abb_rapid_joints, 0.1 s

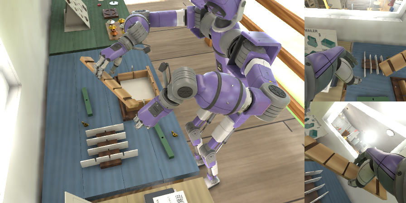R joints 108 27 -72 102 34 -64 48, 625 24 303, 52 9 -85, 75 43 51, 47, tips 15 16 124, 23 78 125, 6 78 125, -10 36 64. L joints 127 66 -82 86 99 -79 50, 546 308 306, -12 -52 -85, -92 -25 29, 39, tips 15 -20 125, 24 -74 126, 6 -74 126, -10 -41 66. Torso joints 455. Base. Camera 749 875 946, -26 -68 -69, -93 37 0
T_ROB_R: MoveAbsJ [107.9,27.0,-71.5,101.8,33.7,-64.4,47.9], vmax, fine, tool0;
T_ROB_R: g_MoveTo 46.8;
T_ROB_R: Set_thumb [15.4,15.8,124.4];
T_ROB_R: Set_index [23.4,77.7,125.3];
T_ROB_R: Set_middle [5.9,77.6,124.9];
T_ROB_R: Set_ring [-9.8,36.1,63.6];
T_ROB_L: MoveAbsJ [126.6,65.8,-82.4,86.1,98.8,-78.5,50.1], vmax, fine, tool0;
T_ROB_L: g_MoveTo 39.5;
T_ROB_L: Set_thumb [14.6,-19.5,124.6];
T_ROB_L: Set_index [24.0,-74.1,125.7];
T_ROB_L: Set_middle [6.1,-73.9,125.7];
T_ROB_L: Set_ring [-10.3,-40.5,65.7];
Set_torso [455.2];
Set_base [0.0,0.0,0.0];

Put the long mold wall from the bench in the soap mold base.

T_ROB_R: MoveAbsJ [105.2,24.3,-72.9,101.3,26.3,-55.8,48.7], vmax, fine, tool0;
T_ROB_R: g_MoveTo 32.1;
T_ROB_R: Set_thumb [18.3,50.6,114.3];
T_ROB_R: Set_index [21.8,58.9,121.3];
T_ROB_R: Set_middle [6.1,60.0,120.0];
T_ROB_R: Set_ring [-9.9,36.0,63.7];
T_ROB_L: MoveAbsJ [127.4,62.0,-82.0,81.2,100.5,-80.9,53.6], vmax, fine, tool0;
T_ROB_L: g_MoveTo 39.7;
T_ROB_L: Set_thumb [14.8,-19.2,124.6];
T_ROB_L: Set_index [23.9,-74.2,125.7];
T_ROB_L: Set_middle [6.1,-74.0,125.7];
T_ROB_L: Set_ring [-10.3,-40.5,65.8];
Set_torso [454.3];
Set_base [0.1,0.1,0.0];
